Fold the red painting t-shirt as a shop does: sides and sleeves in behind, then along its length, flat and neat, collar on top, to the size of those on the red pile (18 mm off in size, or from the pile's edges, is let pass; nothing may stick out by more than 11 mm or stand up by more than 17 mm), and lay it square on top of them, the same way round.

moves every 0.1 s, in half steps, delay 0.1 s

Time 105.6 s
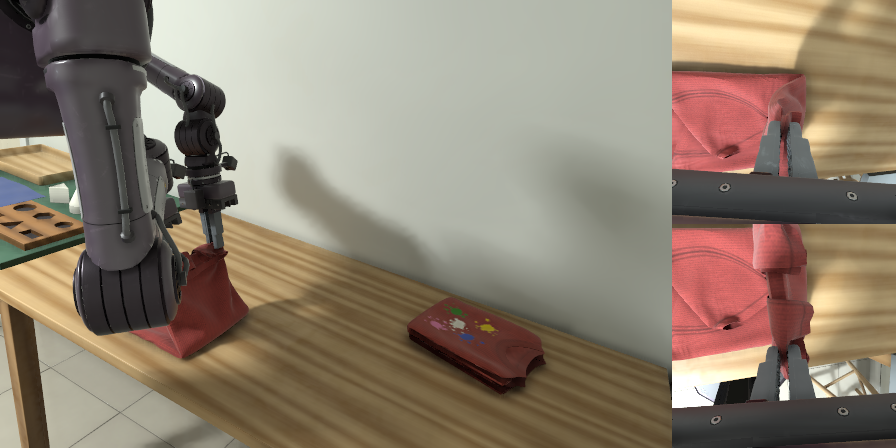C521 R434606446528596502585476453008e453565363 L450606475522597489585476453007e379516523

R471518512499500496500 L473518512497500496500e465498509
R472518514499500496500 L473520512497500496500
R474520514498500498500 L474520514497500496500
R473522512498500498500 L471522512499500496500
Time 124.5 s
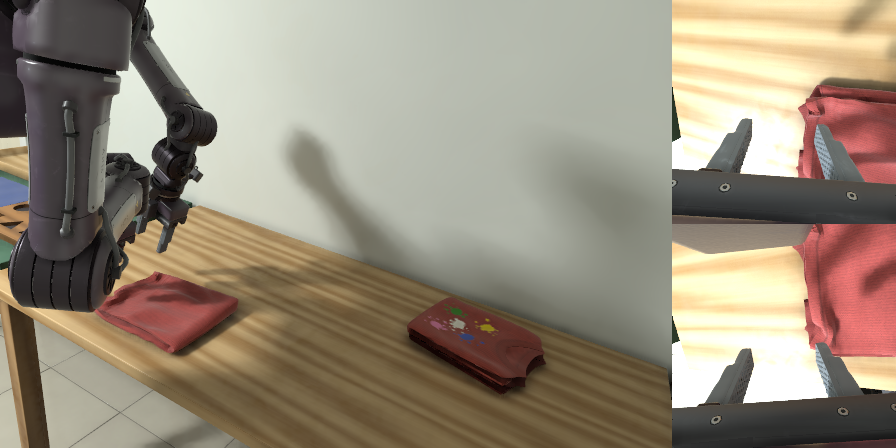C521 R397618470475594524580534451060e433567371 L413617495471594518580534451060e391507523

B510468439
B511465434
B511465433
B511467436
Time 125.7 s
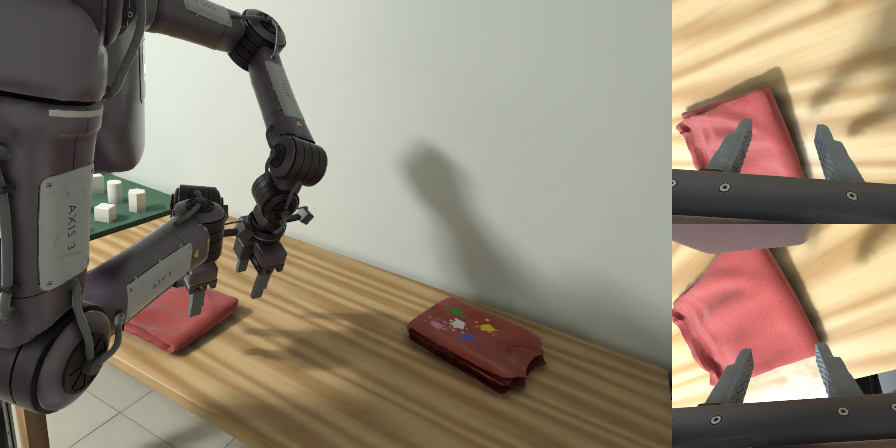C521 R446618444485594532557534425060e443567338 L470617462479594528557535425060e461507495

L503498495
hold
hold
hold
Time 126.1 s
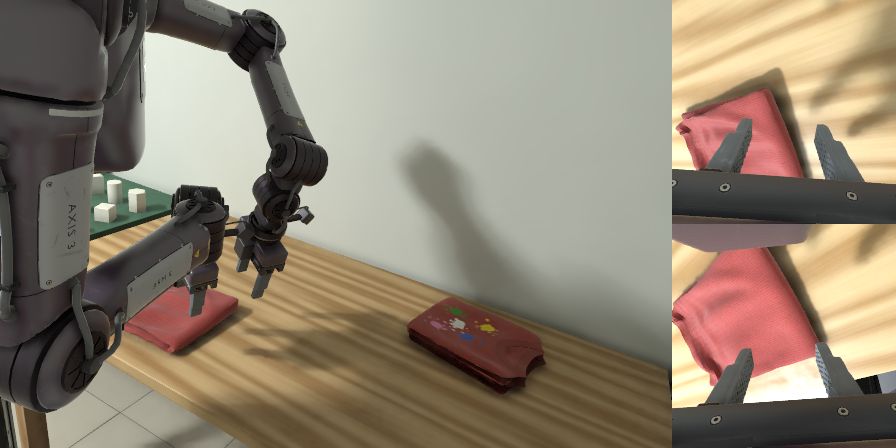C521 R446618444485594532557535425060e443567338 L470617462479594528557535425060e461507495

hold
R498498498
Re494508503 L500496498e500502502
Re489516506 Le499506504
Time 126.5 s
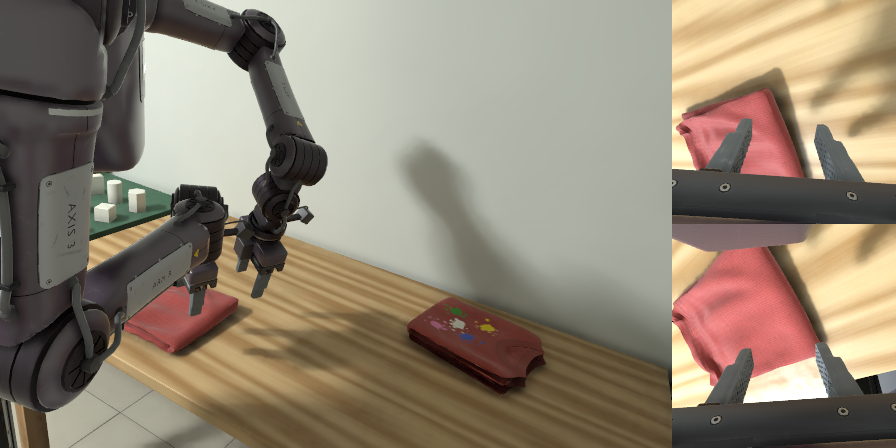C521 R446618444485594532557534425060e443567338 L470617462479594528557535425060e461507495

R500496498e485524506 Le499510506
Re483528508 Le497514507
Re479532509 Le497516507
Re477534511 Le497516507
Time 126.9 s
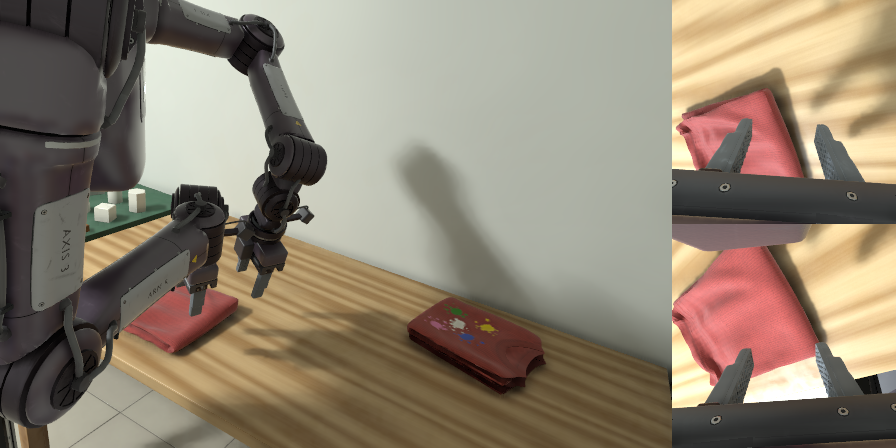C521 R446618444485594532557534425060e440572339 L470616462479594528557535425060e461509496

Re479532511 L497498496e497516507
Re479530511 Le497516507
R500500498e482528513 Le497514505
Re487522510 L500500498e499512504
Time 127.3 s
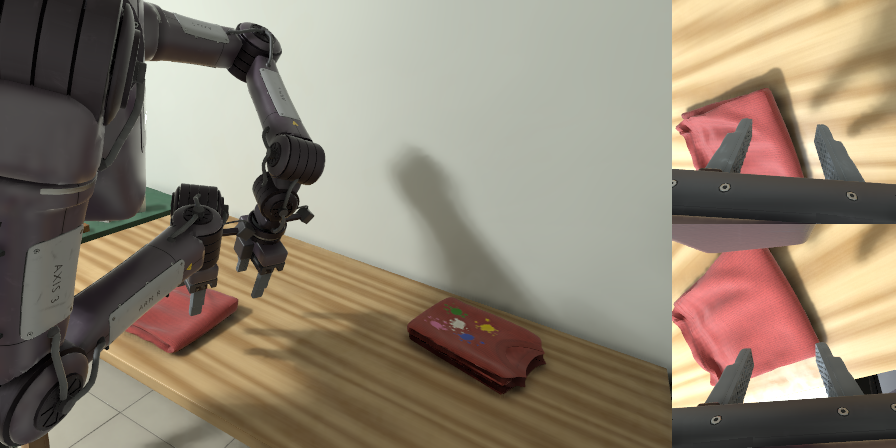C521 R446618444485594532557535425060e436579341 L470616462479594528557535425060e460513498

Re491516507 Le498508502
R498500498
hold
hold
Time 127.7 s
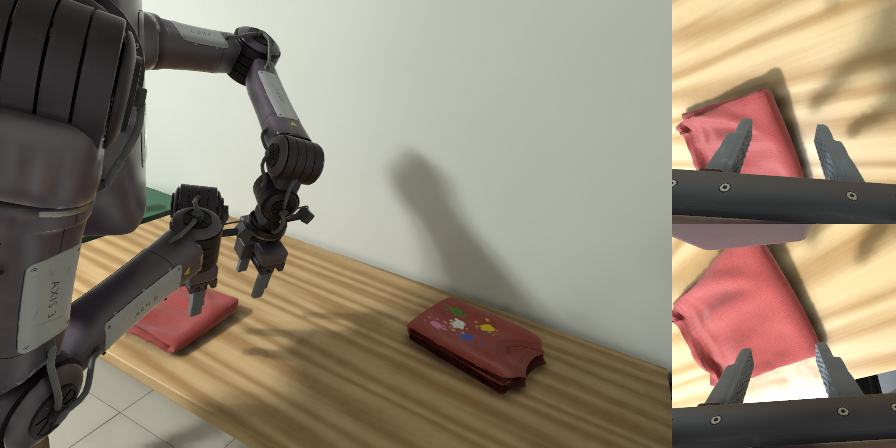C521 R446618444485594532557534425060e434583342 L470616462479594528557535425060e459514499

hold
hold
R500502498502498500500 L498502498502498502500
R502504498502498502497 L496504499502496502497e511492490
R501508496505496503500 L496506499505496503500e514492488
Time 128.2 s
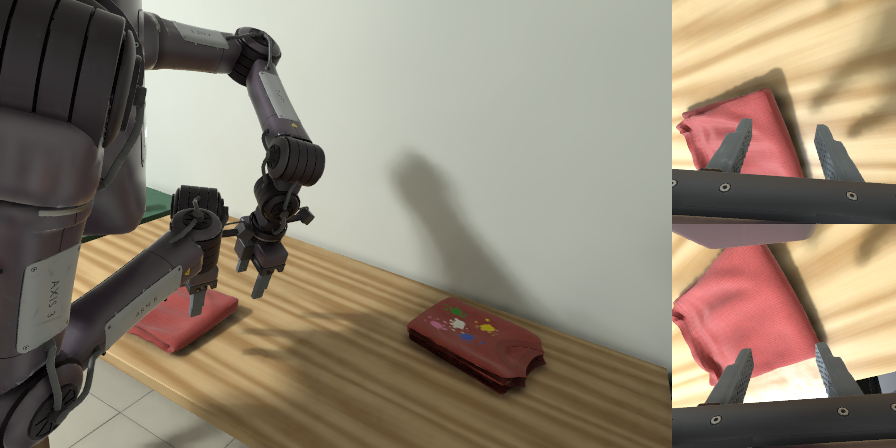C521 R446618444485593532557535426060e434583342 L470617462478593528557536426060e460515498

R500510498507494505500 L496508499505494503500e518494483
R502512498509492505500 L494512499507492505500e520498481
R504512497509492505496 L494512501507492505500e519502479
R502508498e495492509 L494506501505494503497
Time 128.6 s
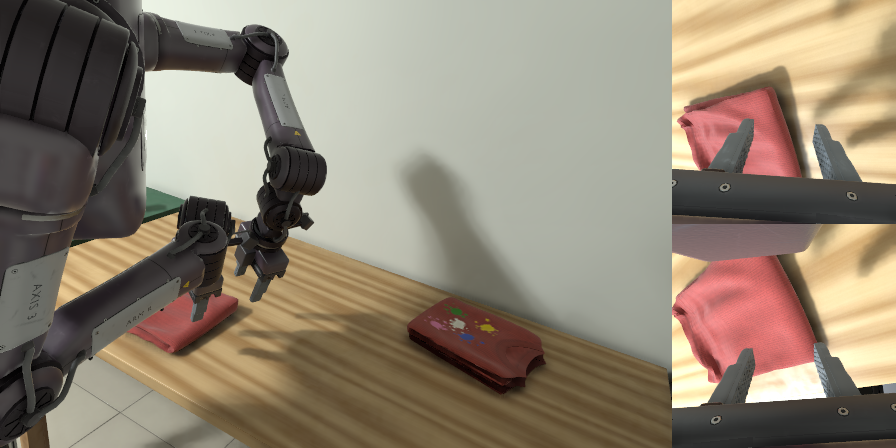C521 R447621444480591536559541431053e429583342 L469619462474591531559541431057e463513495

Re512502510 L498502498
Re516504512
Re518502514
Re520504515
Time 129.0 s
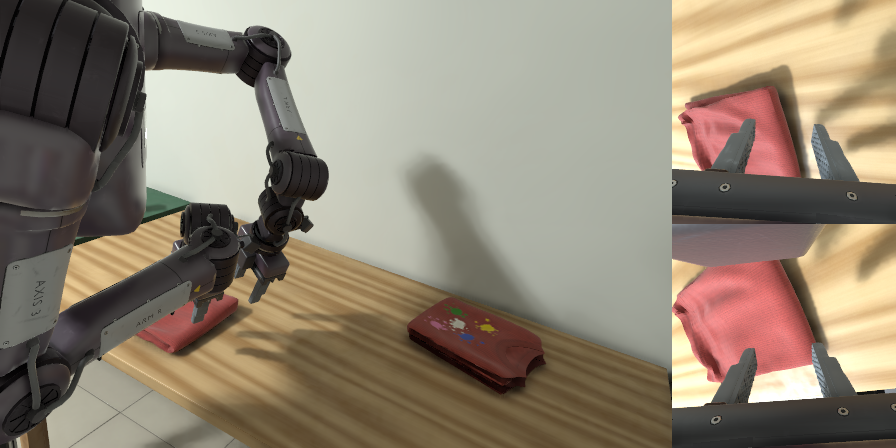C521 R447622444479590537560542432053e430582343 L469620463472591531560542432054e465514493

R500504498502496502496 L498502498502498502497
R502510498507492505500 L494508501507494505500e516504482
R502514498509492507493 L492514501509490507497e521504475
R504516497511490507500 L492514501509490507500e522504473
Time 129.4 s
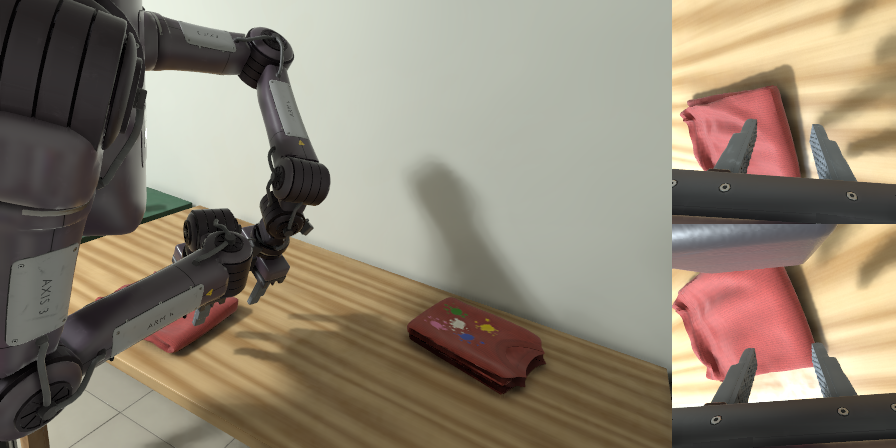C521 R447623444475589539561546435052e432583345 L468622463469589533561546436048e466514491

R504516497511490505496e510504503 L490514501507490507496e519506475
R504516497509490505500 L490514503507488507500e513508480
R504516497509490507496 L490514501509488507497e517510475
R504518497511492507500 L490516501509490507500e516512473
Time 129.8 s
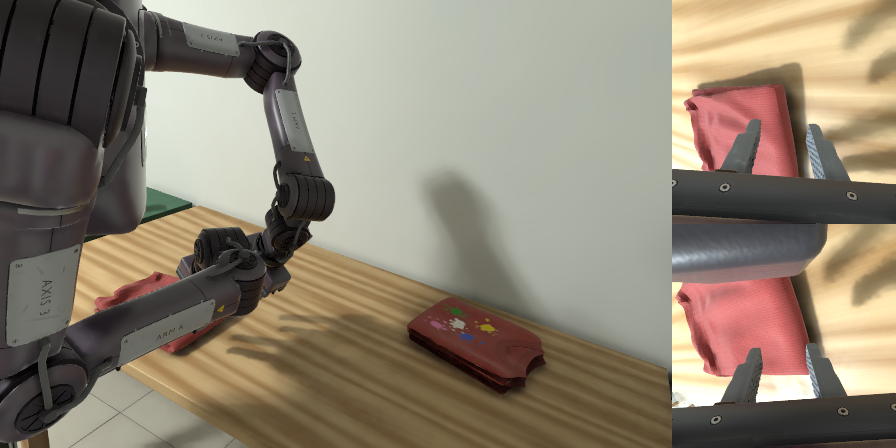C521 R449627443468584543564553444038e434583345 L466625464461585535564553444041e470515486

R504516497511492505496 L490514501509490507497e516510473
R504514497509490505500 L490514501509490507500e514510474
R502516498509490507497 L490514503509490507497e513514476
R502516498509490507500 L490514503507490507500e511512476
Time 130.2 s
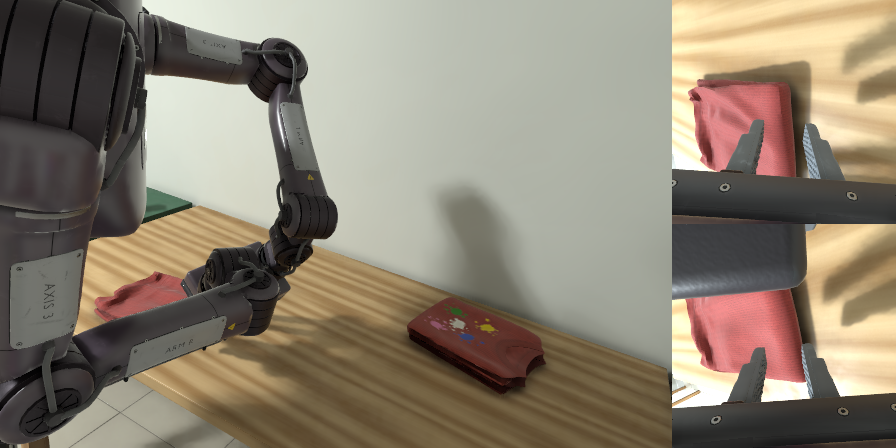C521 R450631443460578547565561454031e436584346 L464629465453579538565561454035e474518479

R503516495509490507496 L488516502507490507496e509518479
R504514497511490507500 L490514501509490507500e507520479
R502514498509492505500 L490512501509490507500
R504510497507494503500e526502496 L492510501507492505500
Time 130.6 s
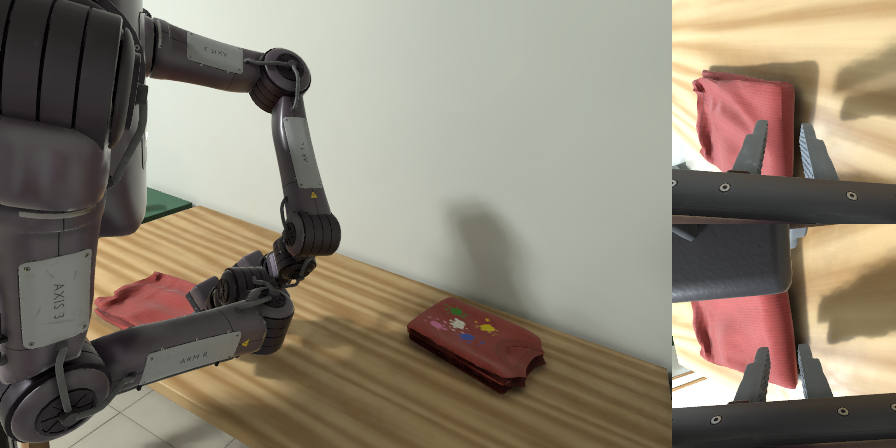C521 R450634443453573549565567463027e439584347 L463632465446575539565566462031e476522476

R501510496507496503496e529504494 L492510501505494503497
R501506496505496503500e525502494 L494506501504496501500
R500504498 L496502501502498502500
hold
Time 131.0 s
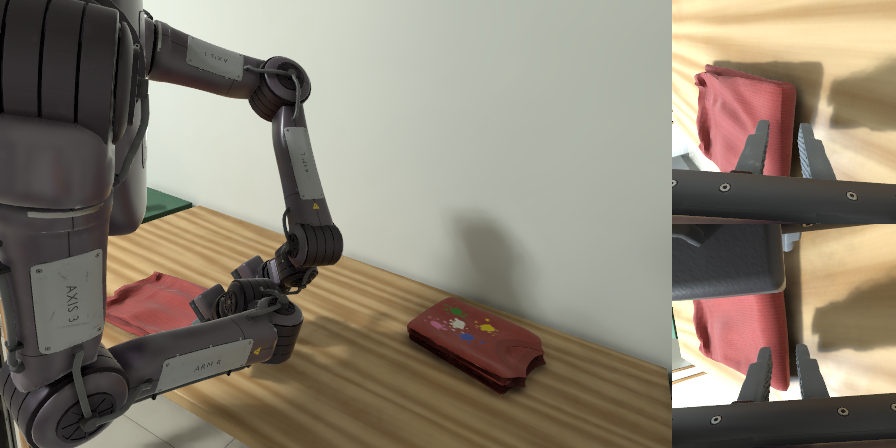C521 R451636443450570550564569467023e444584346 L461634466442572539564569468028e476525473

hold
hold
hold
L496500501
R496500501 L494502501
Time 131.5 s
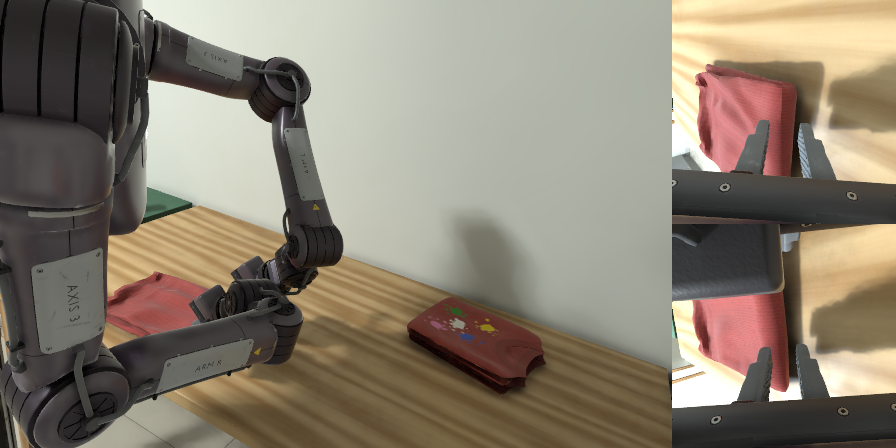C521 R451637443450570550564569467023e444584346 L461634466442572539564569467028e476525473

R494502501 L492502501
R492504501502498500500 L492504503
R490502501 L490504503
R492502503 L490504503
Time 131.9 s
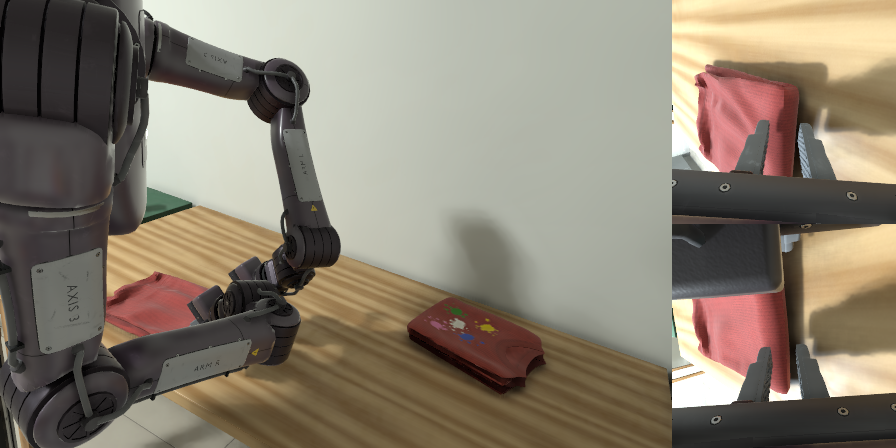C521 R450637443449570550564570468023e444584345 L460635467442572539564570468028e476526474

R492502503 L490504503
R490502503 L490504503
R488502504 L490504503
R488500504 L490504503500498500500
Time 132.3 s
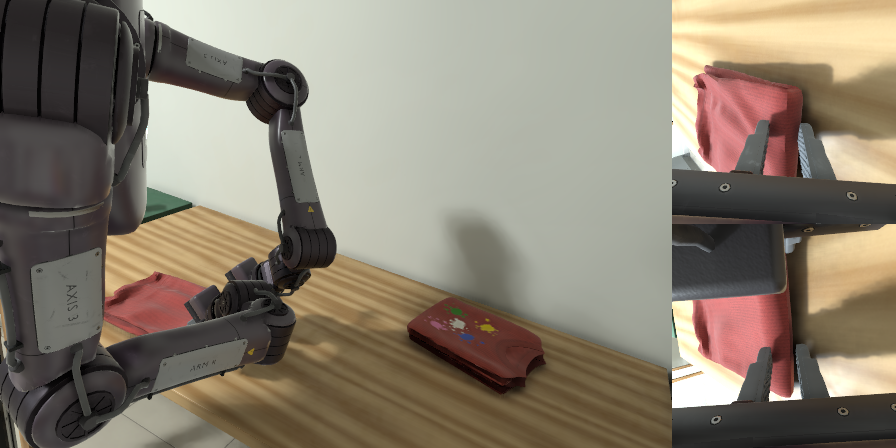C521 R448638444449570550564570468023e443584346 L458637468442572539564569467028e475526475

R490500503 L490504503
R490500503 L490504503
R490500501 L492504501
R494498501 L494502501
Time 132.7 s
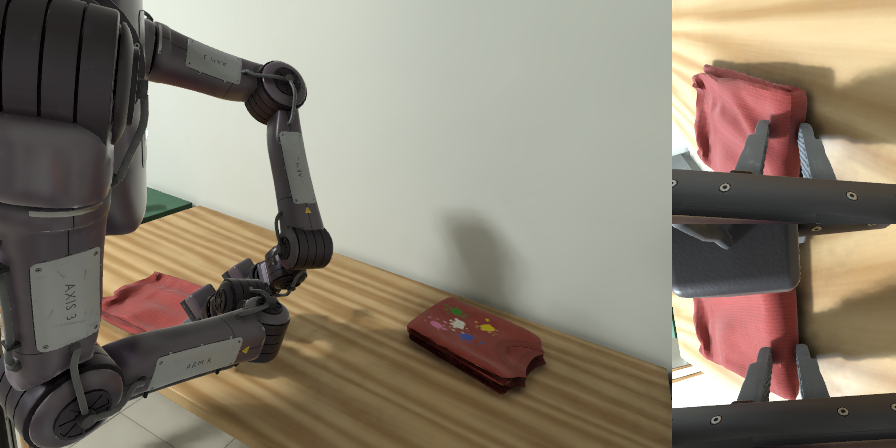C521 R446638445449570550564570468023e442584346 L456638469442572538564569468028e474527476

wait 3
R498500498
hold
R498500498500500500495 L500498498500500500492
hold
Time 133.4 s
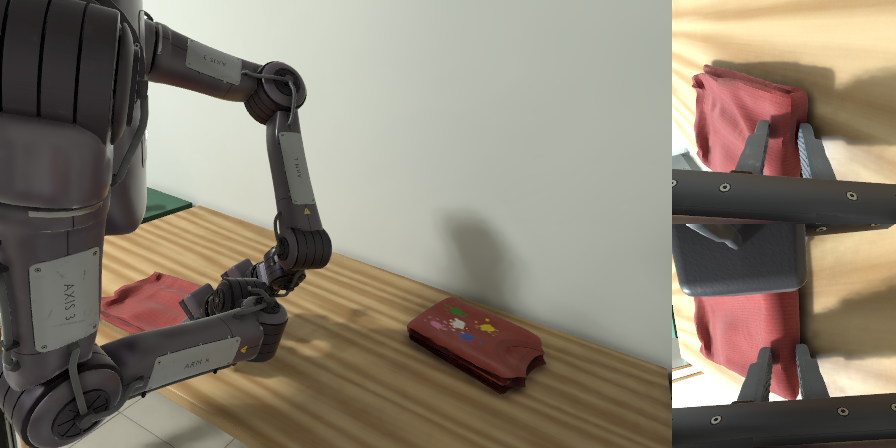C521 R446638446449570550564570468023e442584346 L456638469442572538564569468028e474527476

R500498498 L498500498502500500492
hold
L498498498
hold
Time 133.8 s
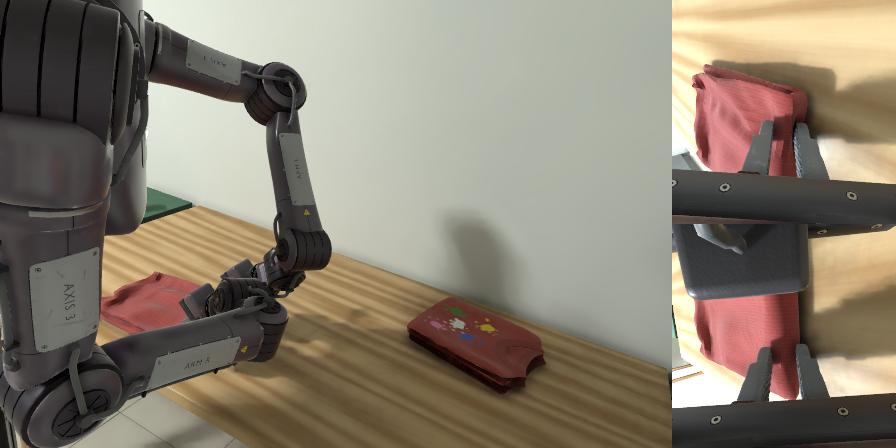C521 R446638446449570550564570468023e442584346 L456638469442571539564570468020e474528476

hold
hold
hold
hold
R498500498500500500495 L500498498500500500493
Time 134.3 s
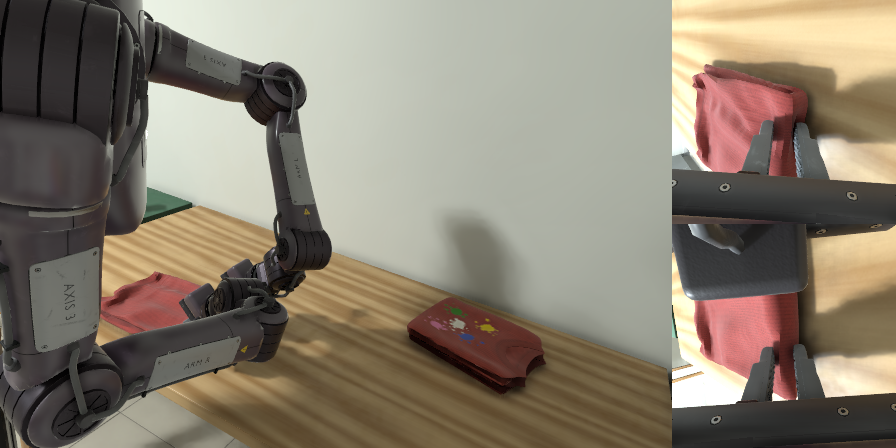C521 R446638446449570550564570468018e442584346 L456638469442571539564570468020e474528476

hold
L498500500500500500493
L498500500
hold
